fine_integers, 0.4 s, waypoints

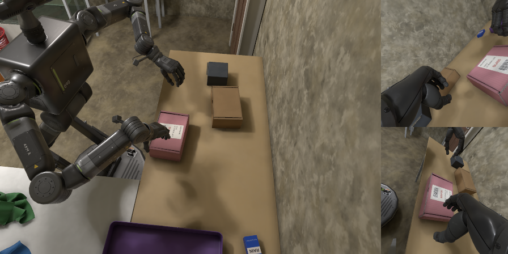R 443 -93 151, -1 -8 -100, 25 97 -8, 73, tips 15 3 124, 21 90 126, 4 91 126, -13 91 122, -27 93 108. L 423 231 172, 36 -9 -93, -90 22 -37, 21, tips 15 -29 124, 21 -64 126, 4 -65 125, -13 -65 121, -27 -67 110. Base. Camera 743 -601 1053, -16 56 -81, 96 29 1
44321,-9287,15126,3894,31130,-1234,7253,1474,309,12428,2105,9014,12577,421,9109,12551,-1265,9127,12167,-2717,9282,10789,42254,23115,17202,-17754,22578,-4391,2062,1523,-2898,12444,2052,-6441,12552,441,-6479,12527,-1262,-6539,12121,-2730,-6701,10951,0,0,0

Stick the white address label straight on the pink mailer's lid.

46924,-19392,19106,7497,30472,-149,7309,1401,287,12442,2106,9030,12576,422,9100,12578,-1262,9140,12167,-2716,9283,10798,42264,23276,17123,-17774,22571,-4414,2066,1512,-2903,12446,2054,-6420,12549,444,-6392,12531,-1261,-6549,12122,-2716,-6617,10950,25,68,2
